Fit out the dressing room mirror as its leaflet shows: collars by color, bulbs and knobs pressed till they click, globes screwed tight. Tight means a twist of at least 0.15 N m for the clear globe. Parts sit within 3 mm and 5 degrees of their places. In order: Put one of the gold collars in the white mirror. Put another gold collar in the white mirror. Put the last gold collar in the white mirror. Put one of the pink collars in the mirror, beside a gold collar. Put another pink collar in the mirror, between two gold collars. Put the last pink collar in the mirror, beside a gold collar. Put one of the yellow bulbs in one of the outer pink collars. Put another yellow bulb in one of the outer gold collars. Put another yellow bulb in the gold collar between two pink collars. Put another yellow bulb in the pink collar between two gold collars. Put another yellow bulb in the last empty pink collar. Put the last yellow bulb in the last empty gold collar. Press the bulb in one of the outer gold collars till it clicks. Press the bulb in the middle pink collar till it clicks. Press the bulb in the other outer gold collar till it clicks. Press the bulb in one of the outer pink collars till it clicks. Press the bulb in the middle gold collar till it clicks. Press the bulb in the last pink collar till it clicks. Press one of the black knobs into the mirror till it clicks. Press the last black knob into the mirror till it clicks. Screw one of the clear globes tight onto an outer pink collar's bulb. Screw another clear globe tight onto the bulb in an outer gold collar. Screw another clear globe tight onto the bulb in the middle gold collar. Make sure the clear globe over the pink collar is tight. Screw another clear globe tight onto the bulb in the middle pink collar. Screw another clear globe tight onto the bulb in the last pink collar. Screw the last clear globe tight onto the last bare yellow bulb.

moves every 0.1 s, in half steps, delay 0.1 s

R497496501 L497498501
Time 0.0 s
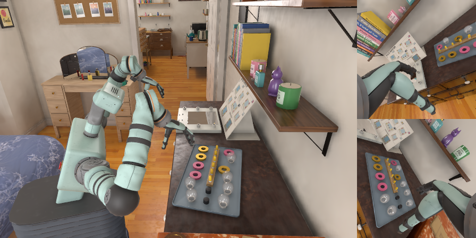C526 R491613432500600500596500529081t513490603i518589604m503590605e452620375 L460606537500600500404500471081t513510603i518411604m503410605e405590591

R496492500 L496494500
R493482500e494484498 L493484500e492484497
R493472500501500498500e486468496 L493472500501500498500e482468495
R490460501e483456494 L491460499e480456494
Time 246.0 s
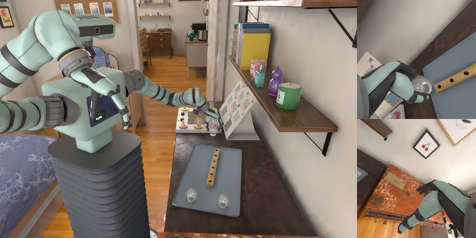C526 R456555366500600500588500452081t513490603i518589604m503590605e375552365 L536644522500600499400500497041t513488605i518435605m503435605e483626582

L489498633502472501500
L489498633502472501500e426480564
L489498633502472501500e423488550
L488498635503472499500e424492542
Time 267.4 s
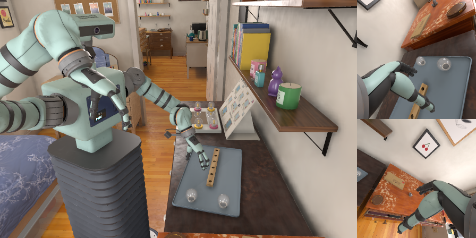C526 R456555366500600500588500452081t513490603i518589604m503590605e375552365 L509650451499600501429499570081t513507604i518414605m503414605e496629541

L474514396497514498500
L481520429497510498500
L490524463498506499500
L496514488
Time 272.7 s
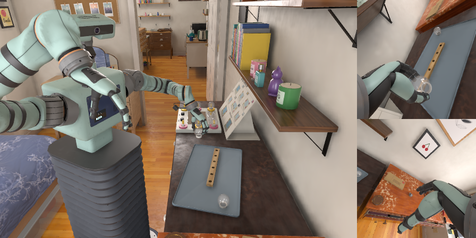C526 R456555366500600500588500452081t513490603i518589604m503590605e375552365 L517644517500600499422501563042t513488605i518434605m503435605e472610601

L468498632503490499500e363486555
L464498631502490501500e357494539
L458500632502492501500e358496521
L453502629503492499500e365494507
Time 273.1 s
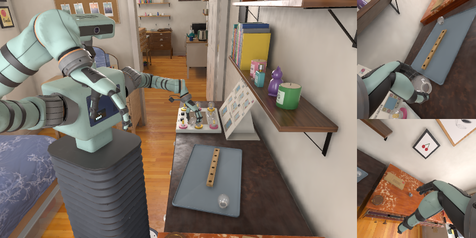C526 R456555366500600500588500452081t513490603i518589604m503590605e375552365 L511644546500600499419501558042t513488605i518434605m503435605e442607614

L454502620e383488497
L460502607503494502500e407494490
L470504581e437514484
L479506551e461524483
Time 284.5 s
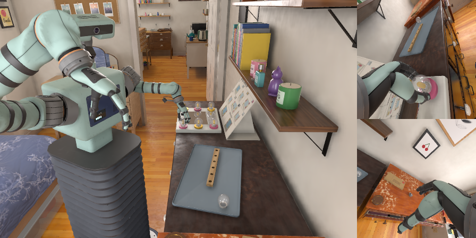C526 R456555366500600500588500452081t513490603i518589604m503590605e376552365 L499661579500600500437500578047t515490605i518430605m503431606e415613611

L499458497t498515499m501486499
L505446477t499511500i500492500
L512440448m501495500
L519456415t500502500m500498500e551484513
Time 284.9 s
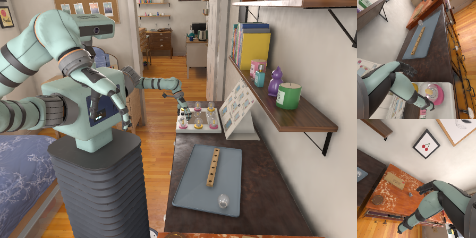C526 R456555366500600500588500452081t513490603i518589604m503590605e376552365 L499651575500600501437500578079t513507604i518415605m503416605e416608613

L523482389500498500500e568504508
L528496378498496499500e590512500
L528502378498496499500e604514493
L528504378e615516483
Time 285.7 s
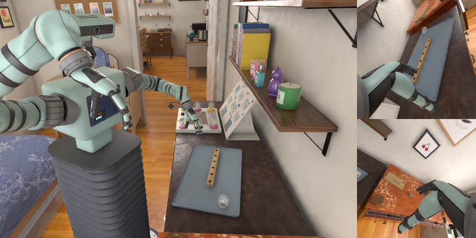C526 R456555366500600500588500452081t513490603i518589604m503590605e376552365 L511650524500600501434499575081t513507604i518415606m503414605e459610608

L526504377497496498500e596560402
L526504377497496498500e584560390
L526502377498496499500e574554381
L525504376e562546373
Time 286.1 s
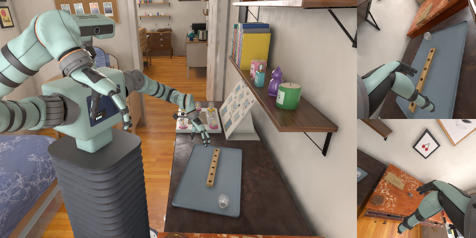C526 R456555366500600500588500452081t513490603i518589604m503590605e375552365 L517651501500600501431500572081t513507604i518415606m503414605e481622587

L526504374498498499500
L527504375498496499500
L525504376498496499500
L524504377
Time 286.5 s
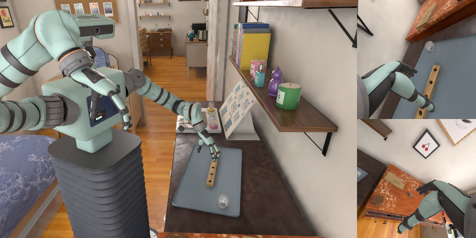C526 R456555366500600500588500452081t513490603i518589604m503590605e375552365 L524653470500600501428499570081t513507604i518415606m503414605e493629560

L524504377498498499500
L526504377498496499500
L525504379
L522504388
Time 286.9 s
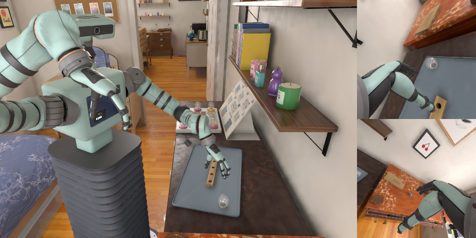C526 R456555366500600500588500452081t513490603i518589604m503590605e375552365 L530654443499600501427499568081t513507604i518415606m503414605e497628532

L519502403499498497500
L514500430
L506500457
L501498479
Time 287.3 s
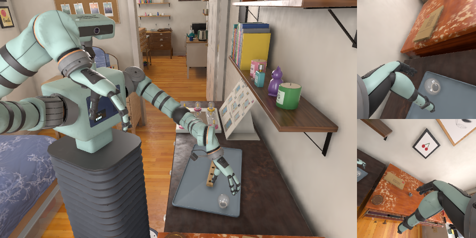C526 R456555365500600500588500452081t513490603i518589604m503590605e375552365 L534655424499600501426499567081t513507604i518415606m503414605e496621511

hold
hold
L499498502
hold
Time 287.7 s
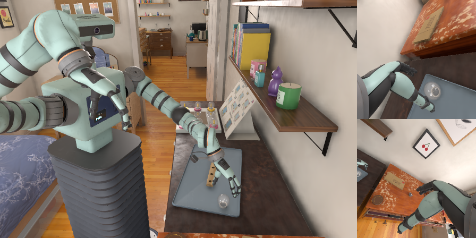C526 R456555366500600500588500452081t513490603i518589604m503590605e375552365 L534655422500600501426499567081t513507604i518415606m503414605e495619509

L499500502t500497500m500503500
L499516502t500495500i500503500m500505500
L499534502t500495500m500505500
L501544503t500495500m500505500
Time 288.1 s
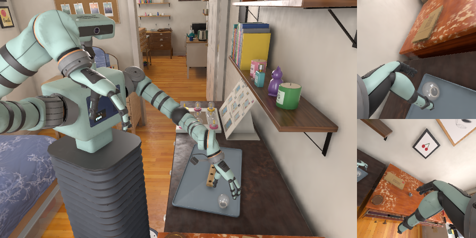C526 R456555366500600500588500452081t513490603i518589604m503590605e375552365 L534659422500600501426499567074t513504605i518417606m503418605e495620508

L500548504t500495500i500503499m500505500
L498538503t499495500i500504500m500505500
L498522503t500495500i500504500m500505500
L500510504t500495500i500505500m500505500
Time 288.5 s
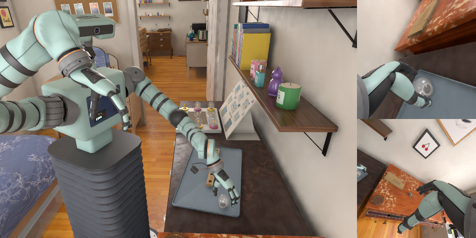C526 R456555366500600500588500452081t513490603i518589604m503590605e375552365 L534667422500600501426499567065t513499605i518420605m503423605e492623508

Lt500495500m500505500
Lt500495500i500504500m500505500
L499496502t500496500i500505500m500505500
Lt500496500i500505500m500505500
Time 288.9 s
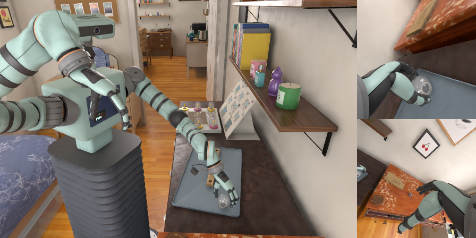C526 R456555366500600500588500452081t513490603i518589604m503590605e375552365 L535669422500600501426500567053t513493605i518426605m504429605e492623508

Lt500496500i500505500m500505500
Lt500496500i500505500m500505500
Lt500496500i500505500m500505500
Lt500501500i500505500m500499500
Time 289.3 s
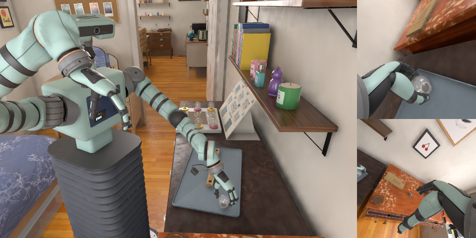C526 R456555366500600500588500452081t513490603i518589604m503590605e375552365 L535669422500600501426500567044t513489605i518432605m504434605e492623508

Li500505500m500499500
Lt500497500i500501500m500501500
Lt500491499i500503499m500504499
Lt501486498i500505499m500505499
hold
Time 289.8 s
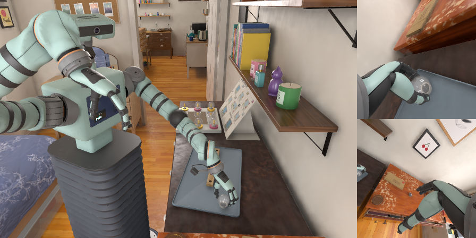C526 R456555366500600500588500452081t513490603i518589604m503590605e375552365 L535669422500600501426500567044t513491605i518434606m503434605e492623508

Li500507499m500505499
Lt500489499
L498496503i499507499
L497496505
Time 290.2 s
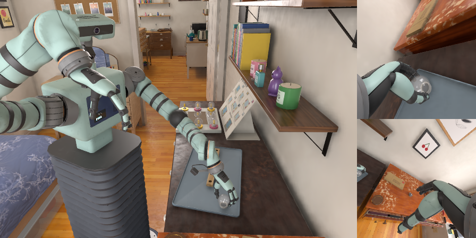C526 R456555366500600500588500452081t513490603i518589604m503590605e375552365 L535669422500600501426500567041t513488604i518434605m503435605e492623508

hold
hold
hold
L501476503
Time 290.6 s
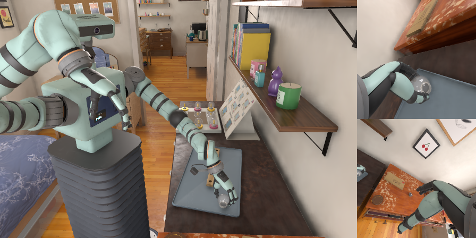C526 R456555366500600500588500452081t513490603i518589604m503590605e375552365 L534669422500600501426500567041t513488604i518435605m503435605e492623508

L500452504
L498426515498498499500
L497408531500494500500
L498412563500490500500e525494547
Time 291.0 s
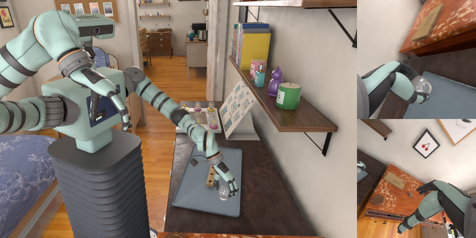C526 R456555366500600500588500452081t513490603i518589604m503590605e375552365 L534660423500600500425500567041t513488604i518435605m503435605e494622510

L498426593500488500500
L495454616501486503500
L497478628501484503500
L496492630502484501500
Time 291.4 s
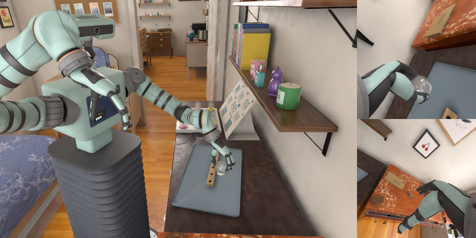C526 R456555366500600500588500452081t513490603i518589604m503590605e375552365 L534644445500600499419501559041t513488604i518435605m503435605e498624525

L494496629502482501500
L493498631502480501500
L491500629503480502500
L490500631503480502500
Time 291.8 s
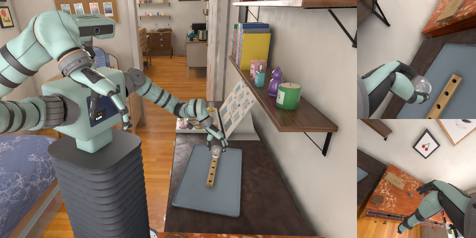C526 R456555366500600500588500452081t513490603i518589604m503590605e375552365 L532644473501600499412501547041t513488604i518435605m503435605e495629548

L490498631502480501500
L488498630502480501500
L487500629502480501500
L486500631502478501500
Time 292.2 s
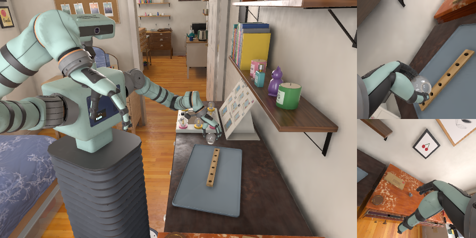C526 R456555366500600500588500452081t513490603i518589604m503590605e375552365 L530644501501600499406501533041t513488604i518435605m503435605e487628572

L484498630502478501500
L482498629502478501500e423472588
L482500629502476501500e414478576
L480500627502476501500e407482564
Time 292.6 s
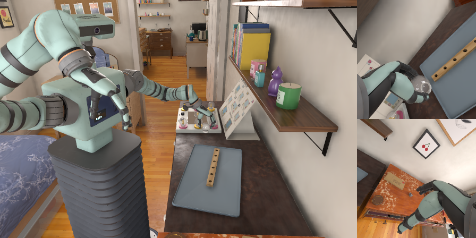C526 R456555366500600500588500452081t513490603i518589604m503590605e375552365 L527644529500600499402501518041t513488604i518435605m503435605e472622594

L480498627502478501500e403486552
L479498629502478501500e402492539
L478500628503478499500e404496529
L475500629503478499500e407496519
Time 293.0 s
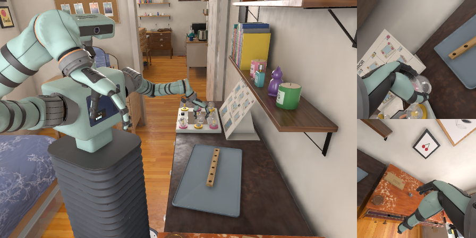C526 R456555366500600500588500452081t513490603i518589604m503590605e375552365 L524644553500600499400500503041t513488604i518435605m503435605e450620606

L475498629502478501500t499489498e413498511
L473498628502478501500e421498504
L472500629503478499500e432498499
L472500629503480499500e439496499
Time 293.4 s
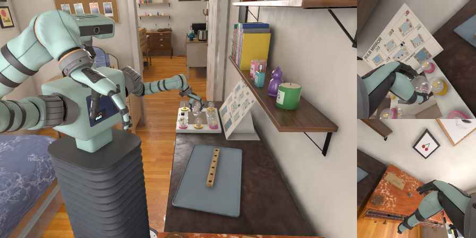C526 R456555366500600500588500452081t513490603i518589604m503590605e375552365 L519644581500600499401500487041t512488604i518435605m503435605e431619609

L471498628502482501500e449494498
L469498627502482501500e457494496
L466498628503482499500e466492497
L466498628503482499500e475494498
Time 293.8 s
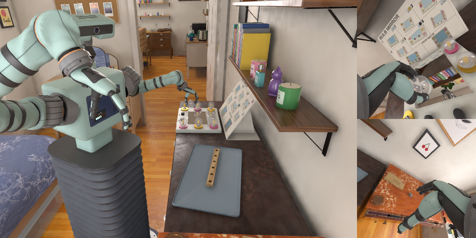C526 R456555366500600500588500452081t513490603i518589604m503590605e375552365 L512644612500600499404499472041t512488604i517435605m503435605e419618609

L467498626503484499500e486496500
L469500615503486499500e496494502
L472502600502488501500e501494503
L479504574502492501500
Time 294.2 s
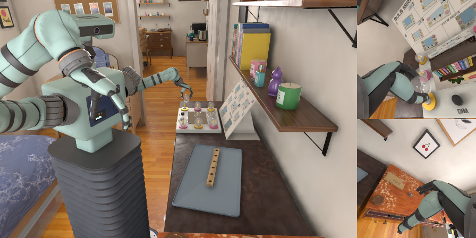C526 R456555366500600500588500452081t513490603i518589604m503590605e376553365 L506644638500600499407500462041t512488604i517435605m503435605e416617609

L486506548503494499500
L492502523
hold
hold
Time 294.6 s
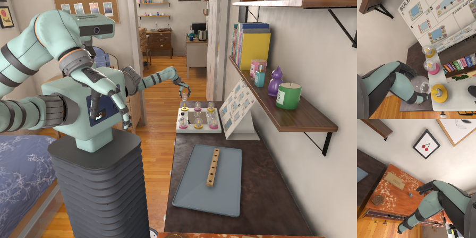C526 R456555366500600500588500452081t513490603i518589604m503590605e375552365 L503646647500600500409500459041t512488604i517435605m503435605e417617609

Lt501489499
hold
hold
hold
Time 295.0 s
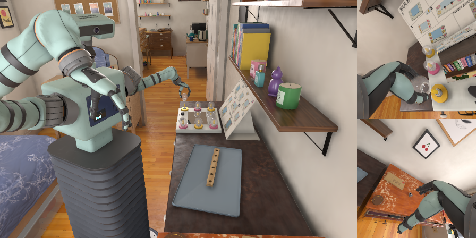C526 R456555366500600500588500452081t513490603i518589604m503590605e375552365 L503646647500600500409500459041t512488604i517435605m503435605e417617609

L499496497
hold
L498498499
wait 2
L498516499
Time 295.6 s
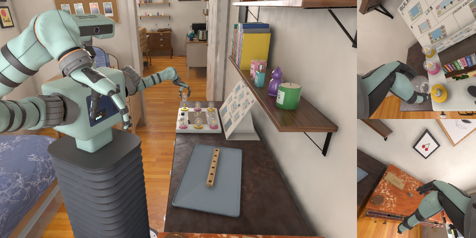C526 R456555366500600500588500452081t513490603i518589604m503590605e375552365 L503646647500600500409500459041t512488604i517435605m503435605e416617609

L498536496
L498548496
L497554498
L498544499
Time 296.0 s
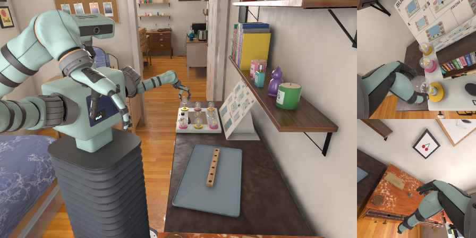C526 R456555366500600500588500452081t513490603i518589604m503590605e375552365 L503653646500600500409500459041t512488604i517435605m503435605e416621607

L498526499500504500500
L498510499500526500500e506504499
L496502500500554500500e512492508
L496500500500578500500
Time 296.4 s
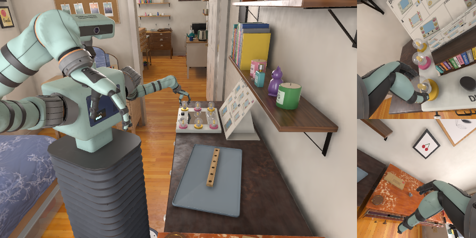C526 R456555366500600500588500452081t513490603i518589604m503590605e375552365 L503660646500600500406500467041t513488604i517435605m503435605e417624605

L497500501499594502500e546478520
L496500502499600502500
L497500501500598500500
L497498501500584500500
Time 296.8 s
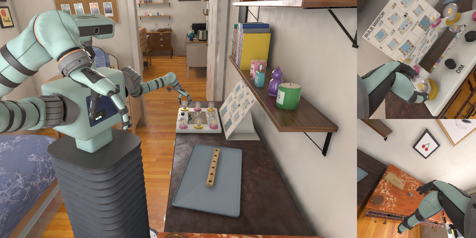C526 R456555366500600500588500452081t513490603i518589604m503590605e376553365 L503660646500600500405500532041t513488604i517434605m503435605e427619609

L497498501500568500500
L497498501500540500500
hold
hold
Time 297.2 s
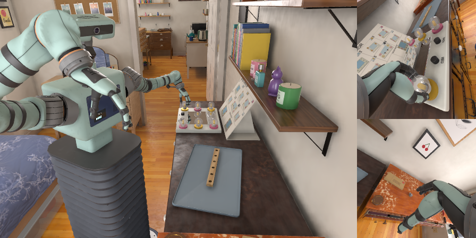C526 R456555366500600500588500452081t513490603i518589604m503590605e376552365 L502660646501600500432500573041t513488604i517434605m503435605e440613612

Lt500492499i500505499m500504499
L497496501t500497500i500502500m500501500
L497494501t500501500i500499500m500499500
L497492501t500502500i500499500m500499500
L498480503500494500500t500502500i500498500m500498500
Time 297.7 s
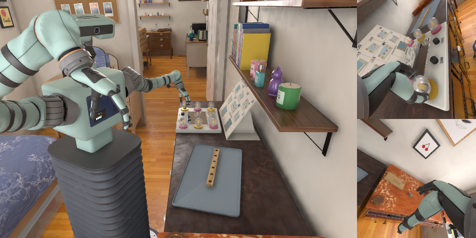C526 R456555366500600500588500452081t513490603i518589604m503590605e376552365 L502660646500600500433500574043t513489604i518433605m503434605e441613612

L495470508500486500500t500503500i500498500m500498500
L489474517500484500500t500505500i500495500m500494500
L483484523500484500500t500505500i500495500m501494500
L478492505500484500500i500496500
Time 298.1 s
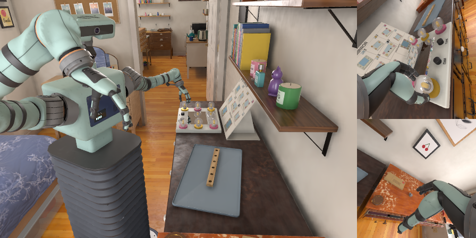C526 R456555366500600500588500452081t513490603i518589604m503590605e376552365 L502656648500600500427500568050t513492604i518429605m503430605e438611613

L472496480500486500500i500499500
L465498473500486500500
L461498480500484500500i500502500m501503500
L462498492498484499500m501505500
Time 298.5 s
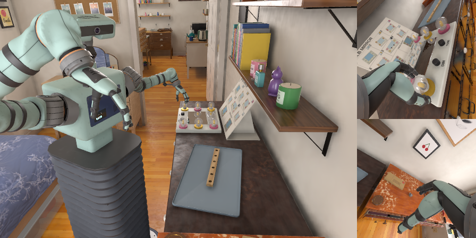C526 R456555366500600500588500452081t513490603i518589604m503590605e376552365 L497655646500600501419500559060t513495604i518424605m503422605e427614612

L469500504497484501500m500508500
L478500517499484502500m499510499
L486500529500484500500m498511499
L498502537500484500500m497509499
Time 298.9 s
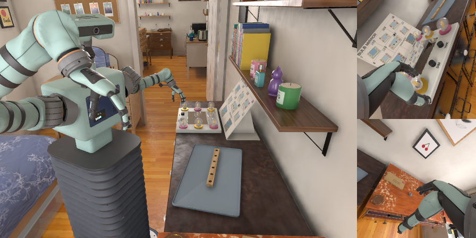C526 R456555366500600500588500452081t513490603i518589604m503590605e376552365 L490655646500600500413500549059t513495604i518426605m507422605e420615611

L511502535500484500500m498503500e522502502
L518500528502484501500m499498501
L523498519502484501500m500496501
L525498509502484501500
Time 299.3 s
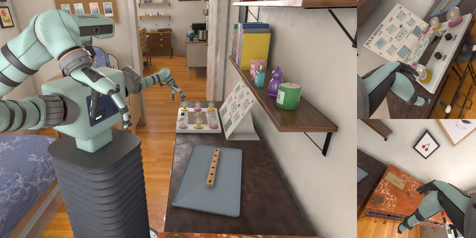C526 R456555367500600500588500452081t513490603i518589604m503590605e376552365 L492655654500600500408500539053t513495604i518429605m503431605e423615611

L527500498500484500500i500495500
L526502486500484500500m500499500
L520500472500484500500i501491501
L511502460500486500500i502491501
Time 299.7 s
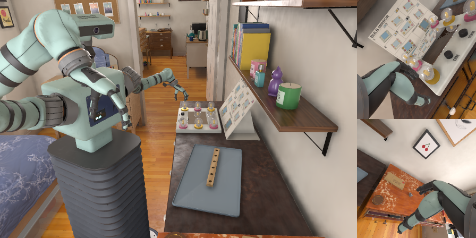C526 R456555367500600500588500452081t513490603i518589604m503590605e376552365 L497655654500600500404500527054t513495604i516432605m504427605e425615611

L504504453500486500500i502495500
L492500452500486500500i502499500
L483496456500486500500i502501500
L477498466500486500500i501504500
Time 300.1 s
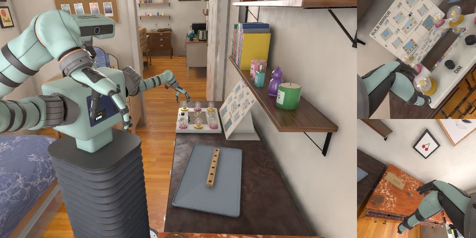C526 R456555366500600500588500452081t513490603i518589604m503590605e376552365 L498656645500600500401500515060t513495604i517422605m503423605e418618609

L473498476500486500500i500504500m501505500
L470498491499484502500m501507500
L469498504499484502500m500509500
L472500518500484500500m498511499
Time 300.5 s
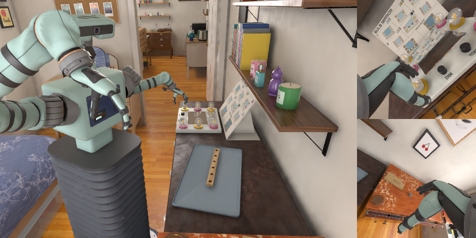C526 R456555366500600500588500452081t513490603i518589604m503590605e376552365 L494656640500600501400500504060t513495604i518426605m506420605e409619606

L478500531500484500500m496511499
L491502537497482501500m497505500
L501502536499482502500m499499500e512502503
L508502531502484501500m500496501
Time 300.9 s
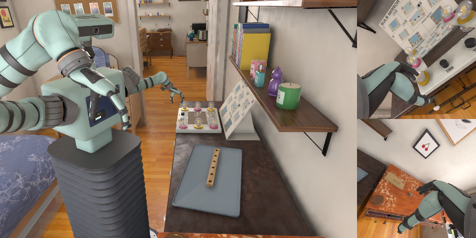C526 R456555366500600500588500452081t513490603i518589604m503590605e376552365 L489655644500600500400500493055t513495604i518426605m504431604e407619605

L517502522500486500500i499498500
L523502512500484500500i499495500m500497500
L528502501502484501500i499494500
L532502487502484501500i500492500m500499500
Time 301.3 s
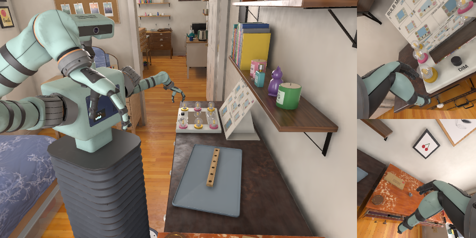C526 R456555366500600500588500452081t513490603i518589604m503590605e376552365 L491656650500600499402500481053t513495604i517431605m503428605e410619606

L531500474500484500500
L525500464500486500500i502496500
L520500461500486500500
L519504486500486500500i502501500
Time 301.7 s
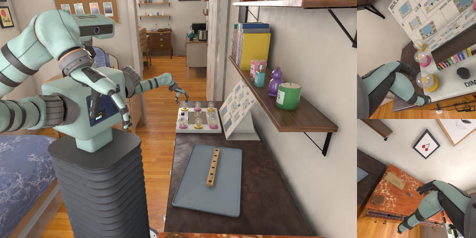C526 R456555366500600500588500452081t513490603i518589604m503590605e376552365 L498657646500600500405500468058t513495604i516423605m503426605e412620606

L520510510500486500500i501503500
L514518516i500504500
L506520509
L501510503500500500500
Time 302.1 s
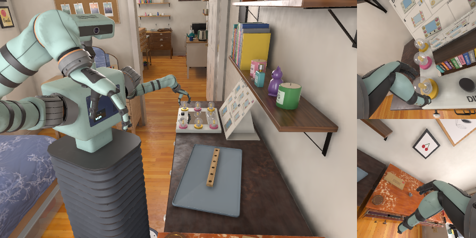C526 R456555366500600500588500452081t513490603i518589604m503590605e376552365 L502659646500600500409500459057t513495604i518425605m503426605e415622606

hold
L498496499
hold
Lt500497500i500503500m500503500
